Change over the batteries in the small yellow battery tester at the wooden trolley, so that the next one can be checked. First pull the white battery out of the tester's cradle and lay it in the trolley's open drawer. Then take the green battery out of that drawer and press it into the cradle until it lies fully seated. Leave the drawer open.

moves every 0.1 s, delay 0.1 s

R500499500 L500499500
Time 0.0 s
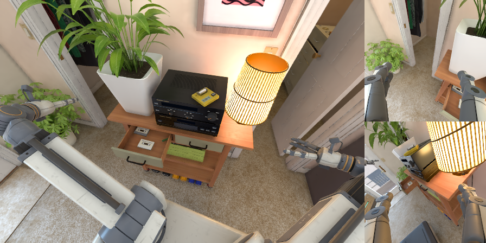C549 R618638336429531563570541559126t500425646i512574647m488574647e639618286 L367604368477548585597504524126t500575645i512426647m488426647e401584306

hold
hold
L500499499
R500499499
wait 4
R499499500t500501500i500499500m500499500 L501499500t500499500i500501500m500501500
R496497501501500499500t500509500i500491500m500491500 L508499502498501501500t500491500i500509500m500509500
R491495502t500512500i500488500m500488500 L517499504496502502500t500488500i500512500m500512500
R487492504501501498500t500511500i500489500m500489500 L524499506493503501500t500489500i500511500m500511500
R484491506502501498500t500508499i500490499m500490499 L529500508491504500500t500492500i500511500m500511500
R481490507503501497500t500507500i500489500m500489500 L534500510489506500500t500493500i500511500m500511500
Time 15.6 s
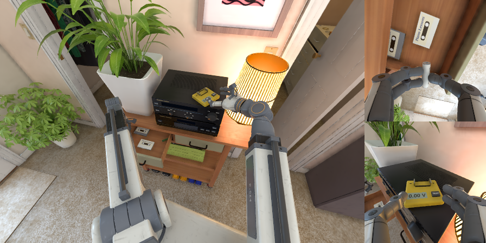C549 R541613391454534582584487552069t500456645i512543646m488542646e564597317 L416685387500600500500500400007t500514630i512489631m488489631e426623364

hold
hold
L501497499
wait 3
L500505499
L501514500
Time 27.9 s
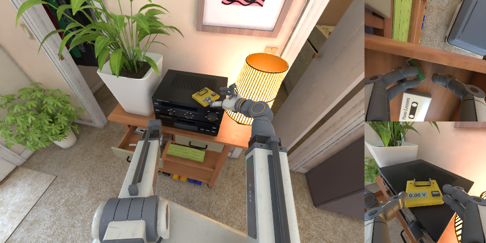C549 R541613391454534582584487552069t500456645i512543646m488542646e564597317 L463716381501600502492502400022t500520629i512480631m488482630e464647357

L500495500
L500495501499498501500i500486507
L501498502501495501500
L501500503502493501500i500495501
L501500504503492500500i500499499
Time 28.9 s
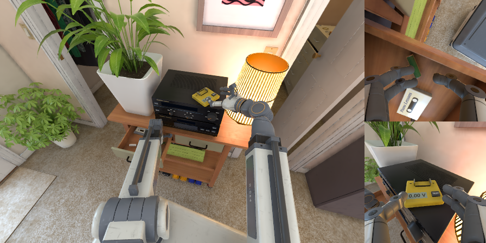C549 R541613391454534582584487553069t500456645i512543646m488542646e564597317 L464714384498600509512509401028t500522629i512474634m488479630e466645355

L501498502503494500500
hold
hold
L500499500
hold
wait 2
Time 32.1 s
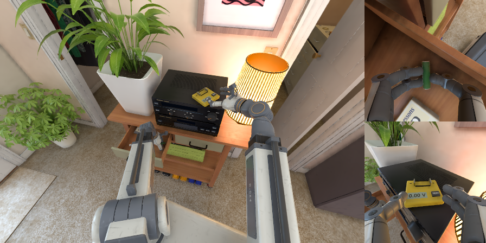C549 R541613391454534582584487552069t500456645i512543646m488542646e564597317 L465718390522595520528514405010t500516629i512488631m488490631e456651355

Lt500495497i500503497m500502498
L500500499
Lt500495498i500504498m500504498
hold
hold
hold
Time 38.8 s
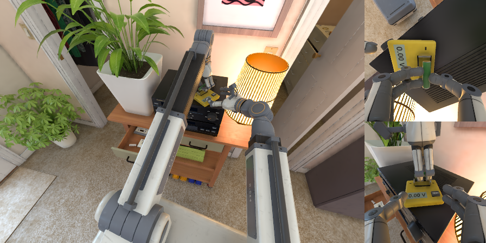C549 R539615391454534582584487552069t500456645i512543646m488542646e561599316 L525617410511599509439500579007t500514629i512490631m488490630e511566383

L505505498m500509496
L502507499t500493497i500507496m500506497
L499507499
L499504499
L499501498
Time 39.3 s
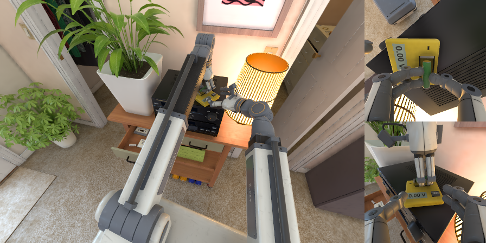C549 R539615391454534582584487552069t500456645i512543646m488542646e561599316 L526621409511599509439500579007t500514629i512490631m488490631e512569382

L498500497
L497499497
hold
L499499498498500502500
L500500499496500505500
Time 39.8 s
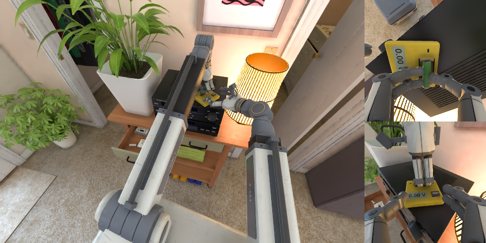C549 R539615391454534582584487552069t500456645i512543646m488542646e561599316 L525621409511599509439500579007t500515629i512490631m488490631e511570382

L500500499495500507500
L501500499495500506500
L501501499496500505500
L500503499
L500503500499500501500t500491495i500508495m500507497
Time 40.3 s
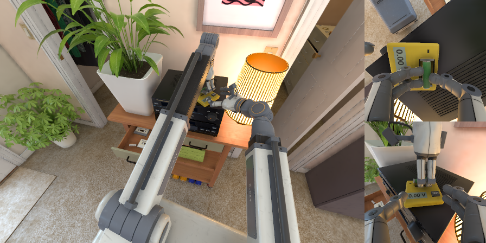C549 R541613391454534582584487552069t500456645i512543646m488542646e564597317 L527621409501600501439500579007t500514629i512490631m488491630e518568386

L500504500i500509495
L500505500t500490495i500510494m500508497
L500505499
hold
hold
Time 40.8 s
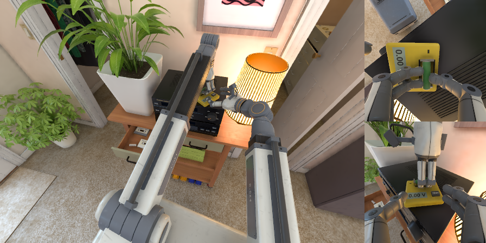C549 R541613391454534582584487552069t500456645i512543646m488542646e564597317 L527622409501600501439500579007t500514629i512489632m488491629e519569387

L499501499504500495500m500507499
L499500499509500489500
L499500499512500486500t500491496i500509494m500506498
L499500499511500487500t500492496
L499500499507500491500i500508495
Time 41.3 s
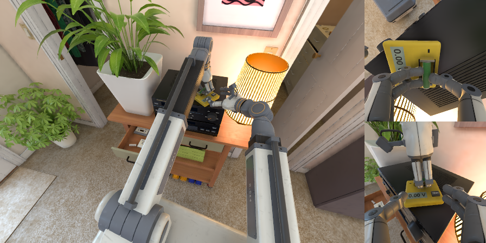C549 R541613391454534582584487553069t500456645i512543646m488542646e564597317 L528621409515598513439499579007t500514629i512490631m488490631e512570380

L499500499
L499497499498501503500
L499495499494501508500
L500494500492501509500t500493497i500506497m500506497
L500495499493500508500t500494497i500505497m500505497
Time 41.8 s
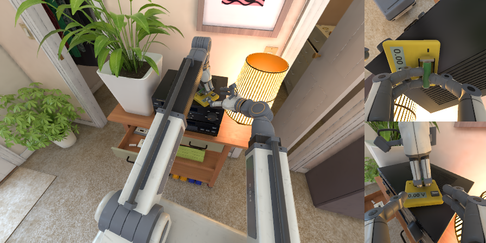C549 R539615391454534582584487552069t500456645i512543646m488542646e561599316 L525622409513598511440499580007t500514629i512490631m488490631e509571379

L500496499496500505500
hold
L499499499499500501500
hold
L500499499500500500500
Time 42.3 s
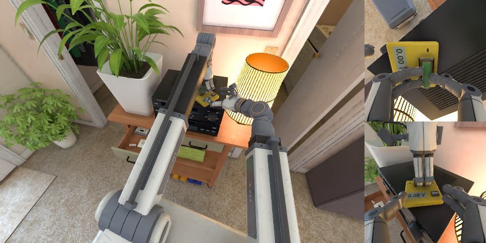C549 R539615391454534582584487552069t500456645i512543646m488542646e561599316 L525621409507600505440500580007t500514629i512490631m488490631e513569383

Li500506497m500506497
L499498498500499500500t500493496
L499497498500497500500m500507496
L499497498i500507496
L499498498
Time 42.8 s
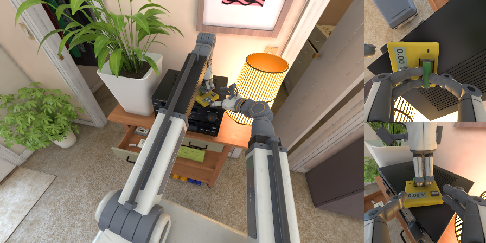C549 R539615391454534582584487552069t500456645i512543646m488542646e561599316 L525621408507600505438500578007t500514629i512490631m488490631e513569383

L499499498499500501500
L499500499497500503500
L500500499497500504500
L500500499496500505500
L500500499496500505500
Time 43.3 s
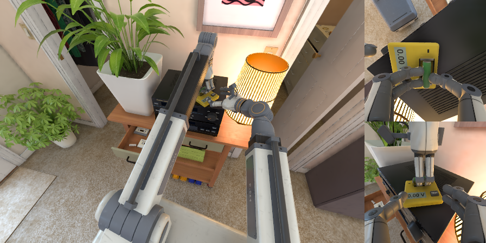C549 R539615391454534582584487552069t500456645i512543646m488542646e561599316 L525621408503600502438500578007t500514629i512490631m488490631e515569385

L501501499496500504500
L500501499498500503500
L500502499498500502500
L500502499499500501500
L500503499t500492496
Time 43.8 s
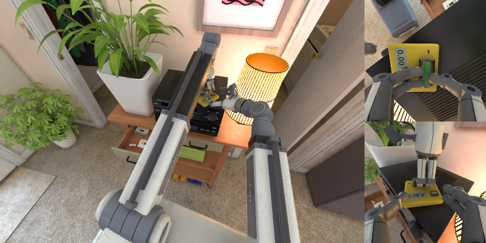C549 R539615391454534582584487552069t500456645i512543646m488542646e561599316 L525622408497600496438501578007t500515629i512490631m488490631e518570388

L500503499t500491496m500508496
L500503499t500490495i500508496
Lm500509496
hold
L500503499
hold
Lt500492497i500506497m500507497
L499501500t500497499i500502499m500502499
L499499500t500501500i500499500m500499500
L498498500t500502500i500498500m500498500
L498498501t500504500i500497500m500497500
L499496501t500504500i500497500
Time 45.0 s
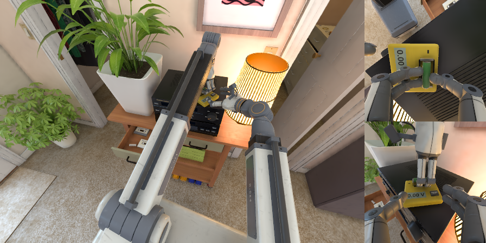C549 R541613391454534582584487552069t500456645i512543646m488542646e564597317 L526621408496600496437501578010t500516629i512488631m488488631e520568389

L499493500t500502500m500498500
L499490500501499499500t500499500
L497490501502498499500t500494501i500505500m500504500
L496493502503497498500t500494501m500505500
L495497502503497497500t500495501i500505500m500505500
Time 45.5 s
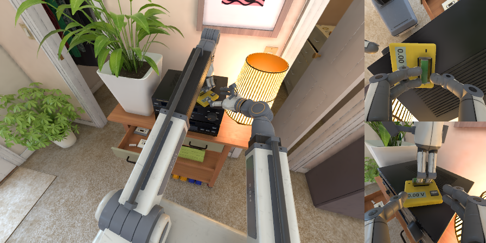C549 R539615391454534582584487552069t500456645i512543646m488542646e561599316 L523619409498600498436500577011t500516629i512488631m488488631e517567389

Lt500496500i500505500m500505500
Lt500496500i500505500m500505500
L500499499t500496500i500505500m500505500
L500501499t500496500
L500502499i500501500m500501500
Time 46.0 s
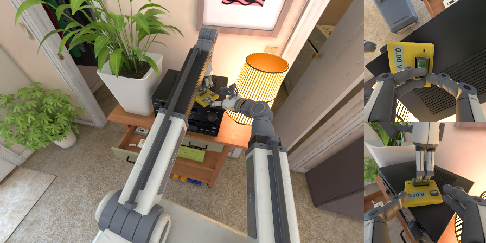C549 R539615391454534582584487552069t500456645i512543646m488542646e561599316 L523619410500600500435500576000t500509630i512495631m488495631e515567388

L500502499t500498498i500503499m500503499
L499503499t500494496i500505497m500505497
L499504499t500491494i500508495m500507496
L500505499t500493495i500506496m500505497
L500507499t500498498i500502499m500501500
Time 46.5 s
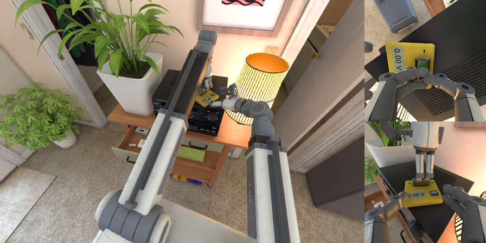C549 R541613391454534582584487552069t500456645i512543646m488542646e564597317 L524619410500600500434500575000t500505628i512499629m488499628e517567388

L500509499t500501501i500499501m500498502
L500510499t500501501i500498502
L500512499
L500513499t500500501m500497503
Lt500500501i500497503
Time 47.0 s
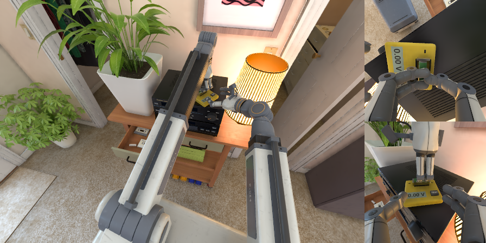C549 R541613391454534582584487552069t500456645i512543646m488542646e564597317 L525620410500600501434500575000t500507627i512499627m488500627e517568388

hold
hold
Lt500501501
L500512499
L500513499
L500514499m500496504
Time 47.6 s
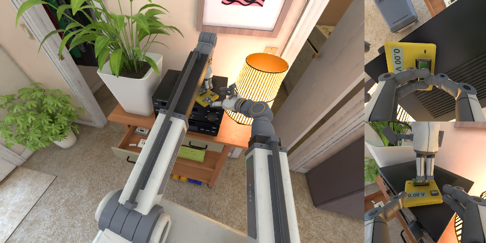C549 R541613391454534582584487552069t500456645i512543646m488542646e564597317 L525620410500600500434500575000t500507627i512500626m488500626e517568389

L500514499
L500514499
hold
hold
Li500496504
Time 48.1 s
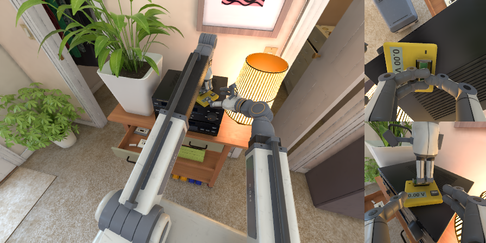C549 R541613391454534582584487552069t500456645i512543646m488542646e564597317 L525622410500600500434500575000t500507626i512500626m488500626e517569388

hold
Lt500501502
hold
hold
L499513499m500495504
L499514499
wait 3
L499513500
L498513501
L498513502
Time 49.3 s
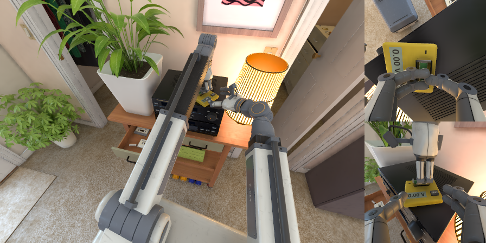C549 R541613391454534582584487552069t500456645i512543646m488542646e564597317 L525622410501600500434500575000t500507626i512499625m488499625e517570388

hold
L498513502
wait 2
R504498498499500500500 L499507500
R509496494 L500501499
R513493490498499500500 L500494499t500502502
R514492488498499500500 L500487498
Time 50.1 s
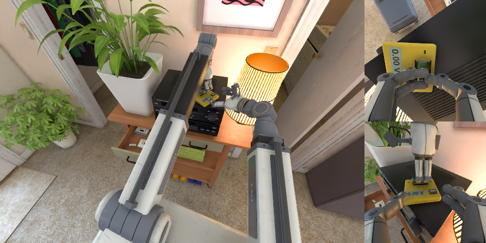C549 R544612389454535582584487553069t500456645i512543646m488542646e565596316 L525621410500600500434500575000t500508628i512498627m488498627e517569388

R515492486498499501500 L500482498501500500500t500508503i500491505m500490505
R514492486498499501500 L500481498t500520507i500477508m500477508
R513493488498499500500 L499482498502500499500t500527509i500469509m500472509
R510494490498499500500 L499483497504500498500t500525506i500473505m500475505
R506496493 L498486495506500498500t500515503i500483502m500483502
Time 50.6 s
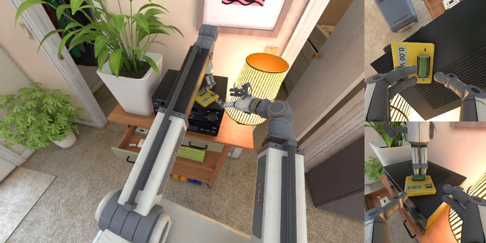C549 R549610382453538580583490554069t500456645i512543646m488542646e569594311 L523614409501600502435499576039t500529636i512473638m488473638e515564387

L498488494507500498500m500491500
L497489494508500497500i500497500m500496500
L497490493510500495500
L496487490514500494500t500499499
L495485487518500493500t500499500
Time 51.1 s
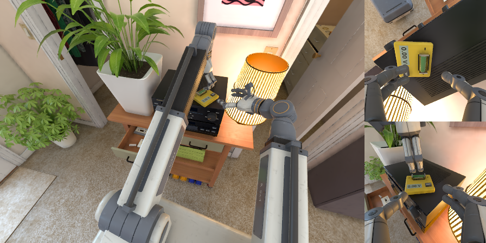C549 R550610381452538579583491555069t500456645i512543646m488542646e571593310 L522609407507598517434492575061t500540638i512462639m488462638e511560377

L495485487518500493500
L496486489516500494500
L497489493512500495500
L498493495508500497500
L498497497
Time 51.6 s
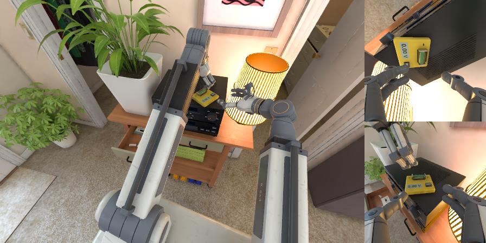C549 R552608382452538579583491555069t500456645i512543646m488542646e573592311 L522601403517589543432479570060t500539638i512462639m488462638e505559357

L499498498
hold
L500499499
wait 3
L500500499
hold
hold
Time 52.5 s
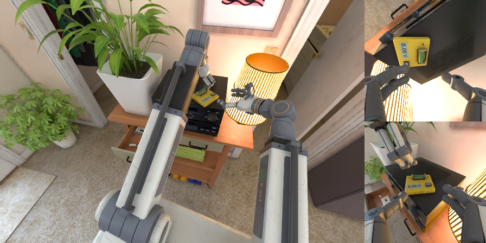C549 R552608382452538579583491555069t500456645i512543646m488542646e573592311 L522601402517588544432478570060t500539638i512462639m488462638e504560355

L499499499
hold
L500500500499500500500t500496494i500506493m500506493
L501503501496500501500t500495493
L502507504492500503500i500505493m500505493
L503512507488500505500i500504497m500504497
L504515509484500507500t500499499i500504499m500504499
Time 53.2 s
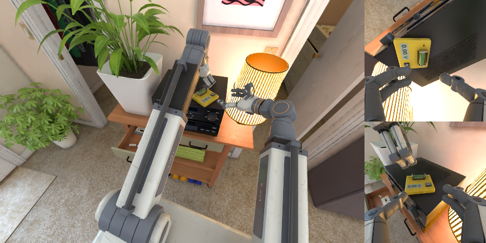C549 R552608382452538579583491555069t500456645i512543646m488542646e573592311 L522603403516591539432481571049t500534632i512468632m488468632e506560359

L505517510482500507500t500499499i500505500m500505500
L505517510482500507500t500498499i500505500m500505500
L504515508484500506500t500497499i500505500m500505500
L503511506488500505500t500496500i500505500m500505500
L502509503492500503500i500505500m500505500
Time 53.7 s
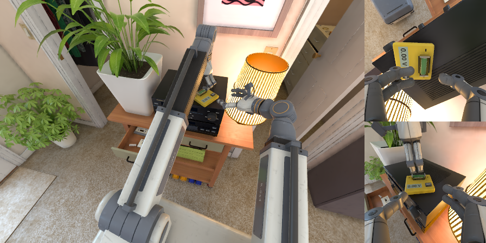C549 R550610381452538579583491555069t500456645i512543646m488542646e571593310 L522613407504599510434495575041t500532630i512474631m488474631e512562380

L501508502495500502500t500494500i500505500m500505500
L501509501497500502500i500505500m500505500
L501510500498500501500t500495500i500505500m500505500
L500510499t500496500i500505500m500505500
L499508499t500496500i500505500m500505500
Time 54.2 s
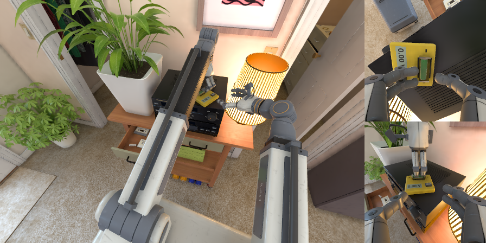C549 R550610381452538579583491555069t500456645i512543646m488542646e571593310 L523618409500600501435500576027t500525630i512481631m488481631e515567387

L499507499500500500500t500495500i500505500m500505500
L500506499t500495500i500505500m500505500
L500506500t500495500i500505500m500505500
L499505500t500495500i500505500m500501500
L498506501t500495500i500499500m500499500
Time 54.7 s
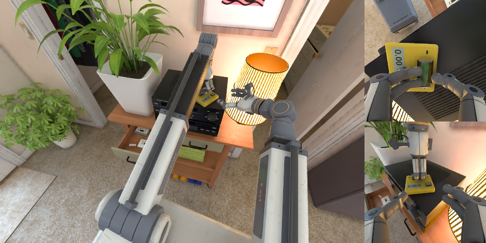C549 R552608382452538579583491555069t500456645i512543646m488542646e573592311 L525621409500600500434500575013t500519630i512488631m488488631e517569387

L498505501t500495500
L498504501t500500499i500501500m500501500
L498504500t500499498i500504499m500504499
L499504500t500499499i500505499
hold
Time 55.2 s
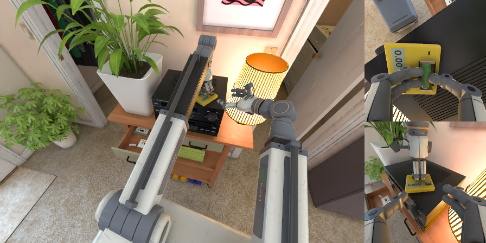C549 R552608382452538579583491555069t500456645i512543646m488542646e573592311 L525623410500600500434500575008t500515629i512490630m488489630e517571388

Li500503500m500502500
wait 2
L499501500t500497499i500504499m500503500
L499499499t500496498m500503499
L499497499t500495498i500505498m500504499
L499496499t500494497i500506498m500505498
hold
Lt500493497i500507497m500506498
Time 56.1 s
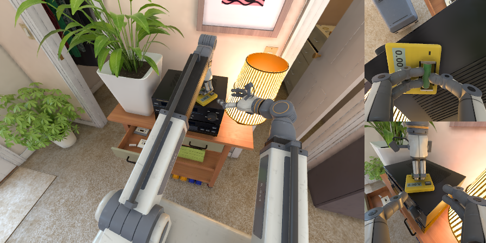C549 R550610381452538579583491555069t500456645i512543646m488542646e571593310 L523624409500600500435500576008t500515629i512490630m488490630e515571387

Lt500492496i500508496m500506497
hold
L500498499t500494497i500506497m500504498
L500499499t500498499i500502499m500502499
L500500499t500501500i500499500m500499500
Lt500502500i500498500m500498500
L500499499t500501500i500499500m500499500
L500493499t500501500i500498500m500498500
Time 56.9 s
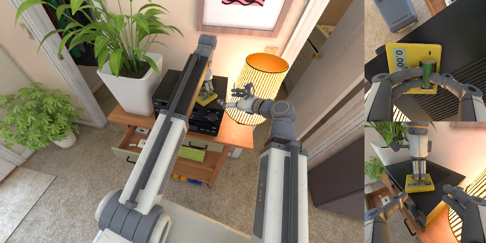C549 R552608382452538579583491555069t500456645i512543646m488542646e573592311 L525623409500600500434500575010t500516630i512489631m488489631e517570387

L500487499t500504500i500496500m500496500
L499482499t500512500i500486500m500487500
L499481498t500517501i500479501m500482501
L499482498502500499500t500517507i500477508m500479507
L499484497504500499500t500513507
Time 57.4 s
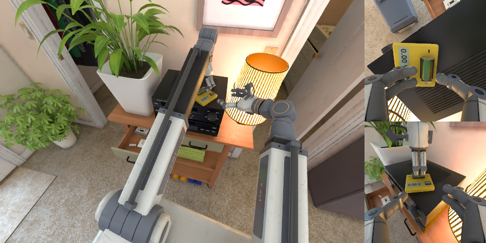C549 R550610381452538579583491555069t500456645i512543646m488542646e571593310 L523617409500600500435500576037t500529631i512474632m488475631e515566387

L498487496505500498500m500490506
L498489495506500497500
L498490494508500497500
L497489492511500496500
L496487489515500494500
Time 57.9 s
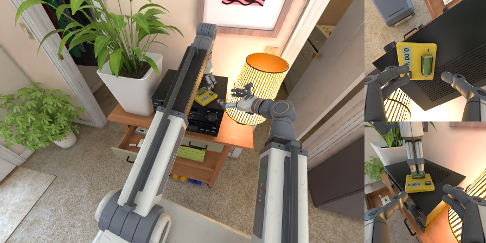C549 R550610381452538579583491555069t500456645i512543646m488542646e571593310 L522611407505599512434494575060t500539638i512462639m488463639e512561380

L495484487518500493500
L495484487518500493500
L496485489516500494500
L497489492512500495500
L498492494508500496500
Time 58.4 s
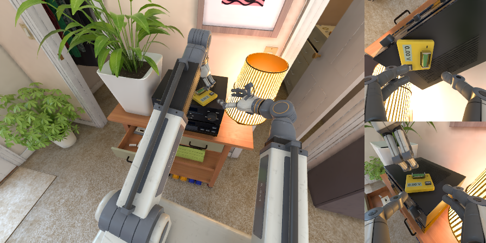C549 R552608382452538579583491555069t500456645i512543646m488542646e573592311 L522603403515590540432480571060t500539637i512462639m488462639e506560360

L498496497504500498500
hold
hold
hold
hold
